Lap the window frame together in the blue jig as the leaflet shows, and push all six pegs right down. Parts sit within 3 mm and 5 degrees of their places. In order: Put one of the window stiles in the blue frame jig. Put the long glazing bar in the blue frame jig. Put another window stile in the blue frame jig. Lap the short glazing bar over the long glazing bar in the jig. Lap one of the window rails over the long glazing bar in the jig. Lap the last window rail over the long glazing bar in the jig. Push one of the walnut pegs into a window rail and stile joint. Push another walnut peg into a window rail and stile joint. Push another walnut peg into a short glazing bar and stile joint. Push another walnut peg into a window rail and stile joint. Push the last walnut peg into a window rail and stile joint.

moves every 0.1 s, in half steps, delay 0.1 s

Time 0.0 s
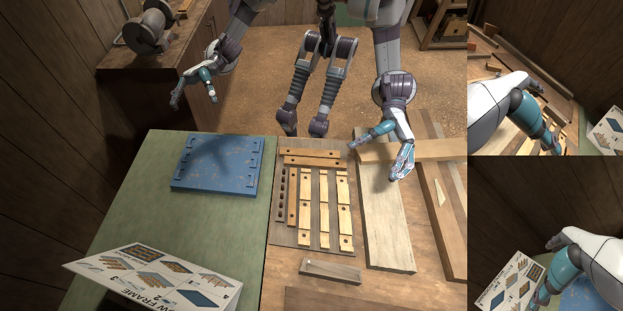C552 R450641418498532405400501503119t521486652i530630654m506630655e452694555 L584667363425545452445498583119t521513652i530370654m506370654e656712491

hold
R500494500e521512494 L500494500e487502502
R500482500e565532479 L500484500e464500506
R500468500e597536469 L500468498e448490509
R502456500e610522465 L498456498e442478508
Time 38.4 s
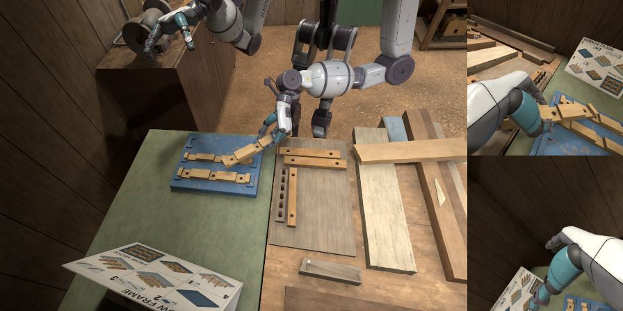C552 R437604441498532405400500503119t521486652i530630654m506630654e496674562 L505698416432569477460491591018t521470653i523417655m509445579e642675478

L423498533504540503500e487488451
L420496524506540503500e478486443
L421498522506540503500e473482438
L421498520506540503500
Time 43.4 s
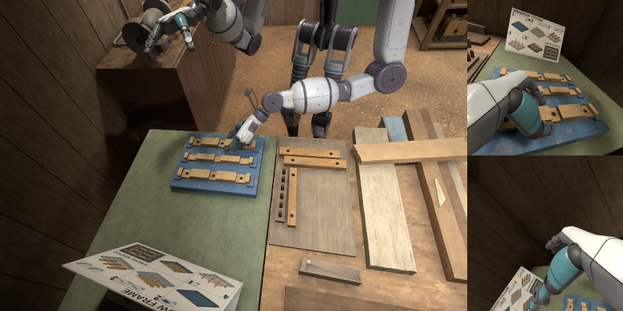C552 R437604441498532405400501502119t521486652i529630654m506625654e496674562 L469712430428567516518497598029t522476653i522408655m509445590e627671462

Ri493500499m502439446 Lm500500502
Ri497500500m500467453
Ri497501499m500490476
Ri499500500m501497491
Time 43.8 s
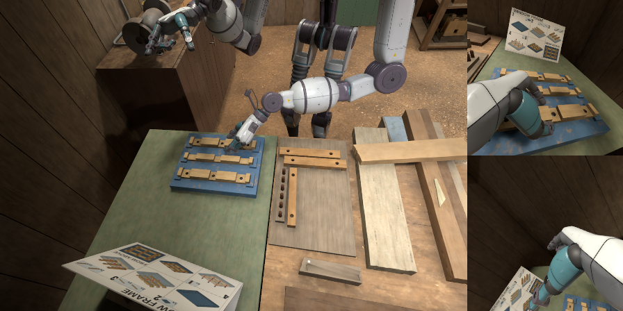C552 R437604441498532405400501502086t521486652i523629653m507556601e496674562 L469712430428567516518497598029t522476653i522408655m509445593e627671462

Rm501499493
Rt500501500i499495501
R511512494502500498500t500504501i499489502 L500482500
R529528487t500507501i500487501 L502458498
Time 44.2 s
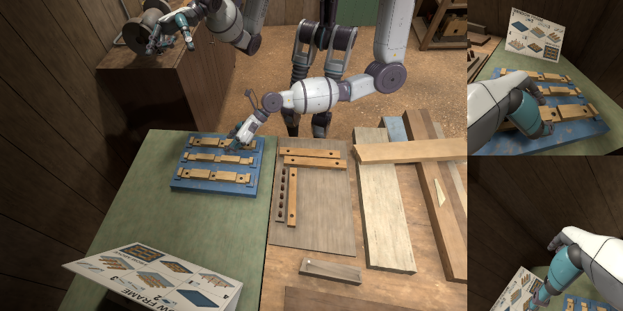C552 R437604441498532405400501503082t522487652i522626654m509554593e496674562 L469712430428567516518497598029t522476653i522408655m509445593e627671462

R551548477505502497500t500509501i500488501e540512503 L513436482e516486468
R567562469507502495500t500510500i500489500e525508519 L532430461e531476451
R576570463509502496500t500510500i500489500e519506520 L548438436e548468440
R576574463509502496500t500511500i500489500e511502520 L561458420e560462440
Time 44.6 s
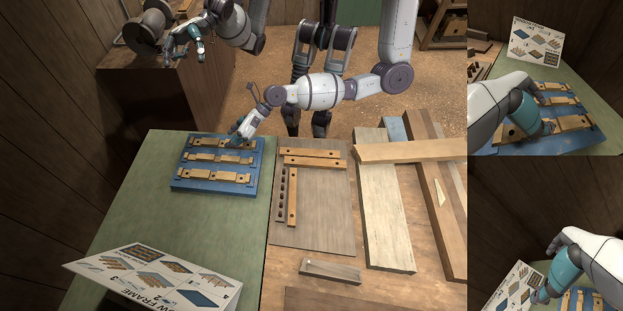C552 R448615436498536407400503504063t522498653i521610655m509554593e502675564 L473700425427567515518497598029t522476653i522408655m509445593e630668456

R576574463509502494500t500511500i500489500e514504515 L569472413e566458441
R576572463509500494500t500511500i500489500e504500511 L569472411e565454443
R576574463509500494500t499511500i500489500e520504502 L569476411e565452445
R576574463509502494500t500511500i501489500e508502499 L569474411e563448446
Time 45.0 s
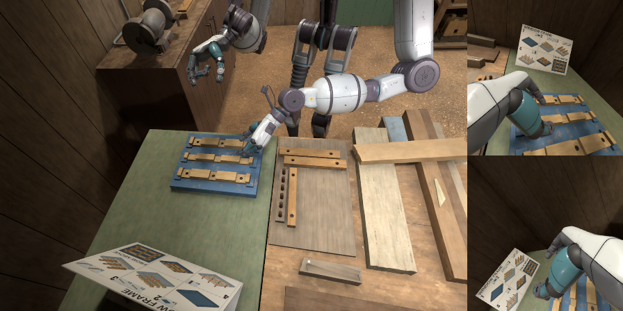C552 R464630428498542409400507505043t522512653i521596655m509554593e505676567 L486694408427567516518497598029t522476653i522408655m509445593e643660445

R578574463509502494500t500511500i501495500e509502494 L569474411e562446450
R576572463509500496500t500510500i500496500e494498491 L569474411e560444452
R576576465509500494500t500501500i500499500e501500486 L569476413e557442454
R574572463509502494500t500506499i501488498m500500498e489498480 L569474411e555438457
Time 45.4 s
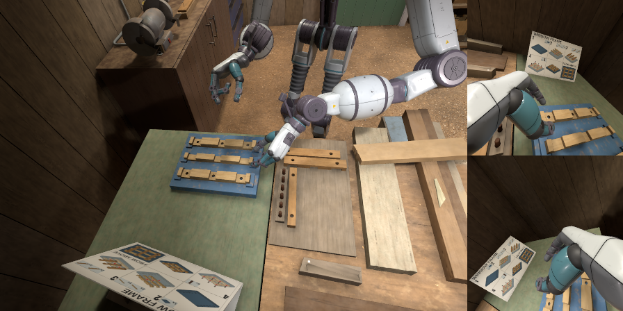C552 R479646421498547412401510507026t521524653i522588655m509554593e507677566 L500689389427567516518497598029t522476653i522408655m509445593e655650435

R576572463509502494500t500501500i500499500m500500501e498498475 L569472411e552436459
R576574463509500494500t500504500m500500501e489496470 L571474411e550434460
R577576465509500494500t500503500i500501500m500500501e486496465 L571476413e548434462
R576572465509500494500t501514498i502487497m500500497e479492458 L569474411
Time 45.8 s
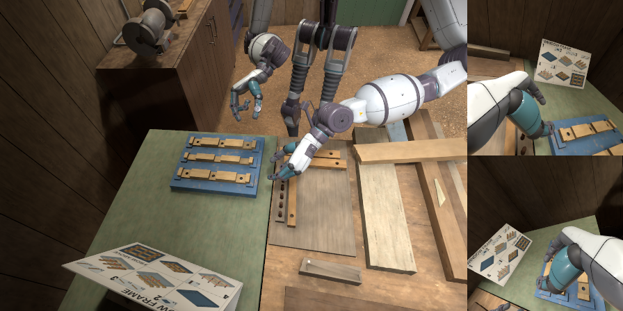C552 R495661413499552415401514510022t522527653i522586655m509554593e507676561 L514683371427567516518497598029t522476653i522408655m509445593e666637426

R576572463509502494500t500501500i500501500m500501500e476490451 L567472411
R574574463511500494500t499499501m500500501e493492450 L569472411
R574574465511500494500t499495501e526500456 L571476413
R576574465509500494500e552506461 L571474411
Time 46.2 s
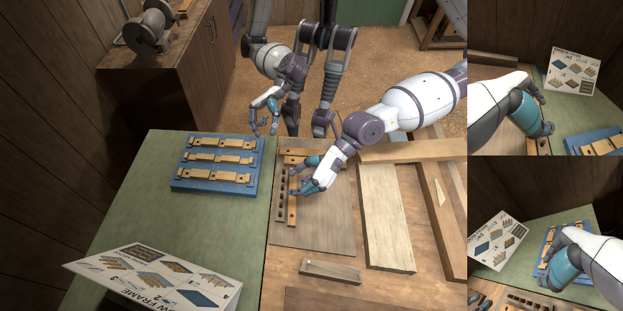C552 R510676406500558418402517512018t521530653i523585654m509554593e503675552 L528678353427567516518497598029t522476653i522408655m509445593e674623419

R579572466509502494500e560508460 L569474413
R577574465509502494500e560506460 L568474417
R574574465509502494500e558502460 L556478429
R569574466509502494500e556498461 L543482445
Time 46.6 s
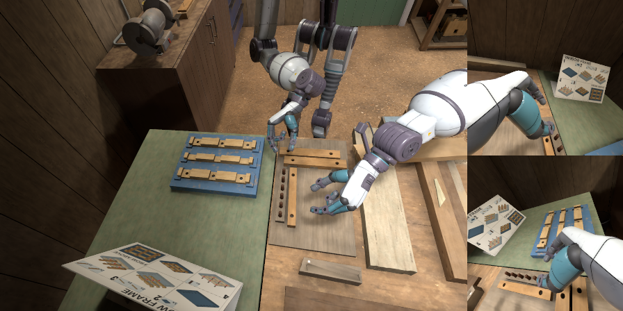C552 R526692399501562422403520515020t521530653i523586654m509554593e515676544 L542673336427567515518497598029t522476653i522408655m509445593e679609413

R553568475507500495500 L524492470
R528560489
R508542499
R502520502
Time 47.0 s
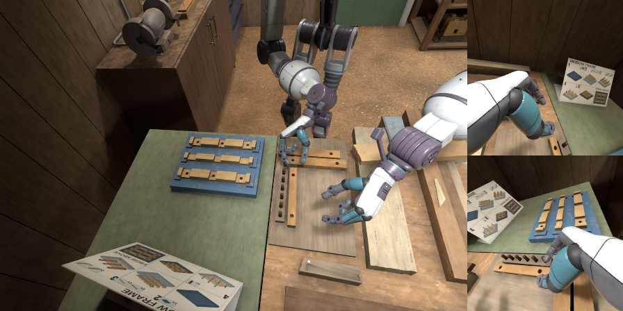C552 R535705394502565424404522516020t521530653i523586654m509554593e524676538 L546672330427567516518497598029t522476653i522408655m509445593e680602411

R500504500
hold
hold
hold
